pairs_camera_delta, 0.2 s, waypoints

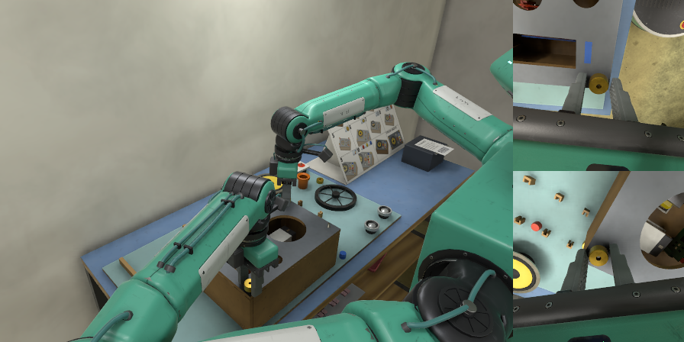R 79 70 996, 0 86 51, -12 51 -85, 29. L -13 219 745, 0 86 51, 63 40 -67, 31. Base. Camera 716, 0 -86 -51

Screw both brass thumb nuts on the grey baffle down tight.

R: position x=+0 y=-1 z=+0 rotation rx=+0.0 ry=+21.3 rz=+12.9 grip=-27 | L: position x=+1 y=+0 z=+0 rotation rx=+0.0 ry=+21.3 rz=+13.0 grip=-29 | base forward=+0 left=+0 turn_left=+0.0
